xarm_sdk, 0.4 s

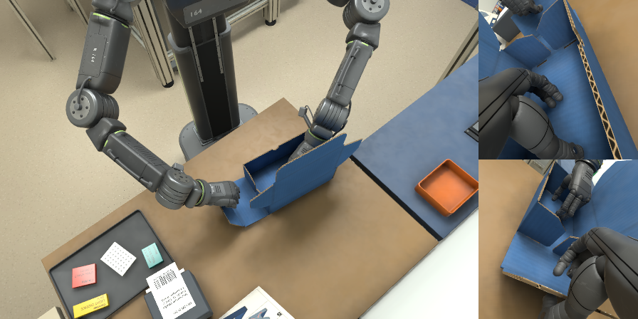R 534 -195 51, 2 9 -100, 20 98 9, 16, tips 13 11 91, 16 44 91, 6 37 62, -8 34 55, -18 33 50. L 530 23 14, 0 0 -100, -34 94 -1, 57, tips 12 -1 104, 19 -72 105, 5 -70 104, -8 -34 54, -18 -33 49. Base. Camera 893 -281 938, -45 17 -88, 45 89 -6
right.set_servo_cartesian([533.5, -194.7, 51.1, 174.7, -0.1, 168.6])
right.set_gripper_position(174)
right.move_thumb(12.6, 11.0, 90.7)
right.move_index(16.1, 43.6, 91.3)
right.move_middle(5.5, 36.5, 62.4)
right.move_ring(-8.5, 34.0, 55.5)
right.move_little(-18.0, 32.9, 50.1)
left.set_servo_cartesian([530.3, 23.5, 13.8, -179.7, 0.2, -160.2])
left.set_gripper_position(599)
left.move_thumb(12.1, -1.3, 104.0)
left.move_index(19.1, -71.6, 104.6)
left.move_middle(5.2, -69.8, 104.2)
left.move_ring(-8.1, -33.9, 54.2)
left.move_little(-17.5, -32.9, 48.7)
base.move(0.0, 0.0, 0.0)

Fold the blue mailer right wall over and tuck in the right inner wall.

right.set_servo_cartesian([535.1, -194.7, 49.9, 174.8, -0.2, 168.6])
right.set_gripper_position(0)
right.move_thumb(14.3, 31.1, 86.7)
right.move_index(18.6, 29.5, 81.8)
right.move_middle(5.5, 36.6, 57.2)
right.move_ring(-8.5, 34.0, 52.2)
right.move_little(-17.1, 32.9, 46.7)
left.set_servo_cartesian([528.8, 24.4, -0.9, -180.1, 0.0, -160.4])
left.set_gripper_position(560)
left.move_thumb(12.8, -6.7, 104.3)
left.move_index(19.7, -72.2, 105.1)
left.move_middle(5.2, -72.9, 105.3)
left.move_ring(-8.1, -34.0, 53.8)
left.move_little(-18.1, -32.8, 47.8)
